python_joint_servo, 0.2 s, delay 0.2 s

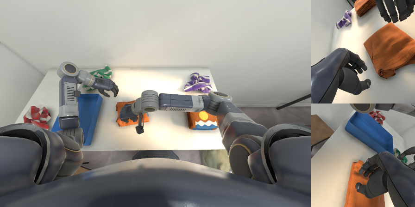R joints 10 53 -89 105 49 -63 7, 284 137 111, 0 0 -100, 8 100 0, 22, tips 15 28 124, 21 65 126, 4 65 125, -13 66 121, -28 68 110. L joints 56 39 -45 84 67 -105 -75, 446 275 112, 0 0 -100, -17 98 0, 22, tips 15 -28 124, 21 -66 125, 4 -65 125, -13 -66 122, -28 -68 109. Torso joints 618. Base. Head 0 62. Camera 98 1 660, 47 0 -88, 0 -100 0
right.servo_j([0.174, 0.917, -1.554, 1.839, 0.854, -1.102, 0.125])
right.gripper.move(0.022)
right.move_thumb(0.015, 0.028, 0.124)
right.move_index(0.021, 0.065, 0.126)
right.move_middle(0.004, 0.065, 0.125)
right.move_ring(-0.013, 0.066, 0.121)
right.move_little(-0.028, 0.068, 0.110)
left.servo_j([0.983, 0.675, -0.788, 1.473, 1.171, -1.831, -1.305])
left.gripper.move(0.022)
left.move_thumb(0.015, -0.028, 0.124)
left.move_index(0.021, -0.066, 0.125)
left.move_middle(0.004, -0.065, 0.125)
left.move_ring(-0.013, -0.066, 0.122)
left.move_little(-0.028, -0.068, 0.109)
torso.move(0.618)
base.move(0.000, 0.000, 0.000)
head.move(-0.001, 1.081)

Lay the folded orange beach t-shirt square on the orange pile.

right.servo_j([0.263, 0.904, -1.584, 1.854, 0.905, -1.051, 0.022])
right.gripper.move(0.036)
right.move_thumb(0.015, 0.021, 0.124)
right.move_index(0.021, 0.072, 0.126)
right.move_middle(0.004, 0.072, 0.125)
right.move_ring(-0.013, 0.073, 0.121)
right.move_little(-0.028, 0.075, 0.110)
left.servo_j([0.963, 0.677, -0.836, 1.515, 1.147, -1.806, -1.238])
left.gripper.move(0.036)
left.move_thumb(0.015, -0.021, 0.124)
left.move_index(0.021, -0.073, 0.125)
left.move_middle(0.004, -0.072, 0.125)
left.move_ring(-0.013, -0.073, 0.122)
left.move_little(-0.028, -0.075, 0.109)
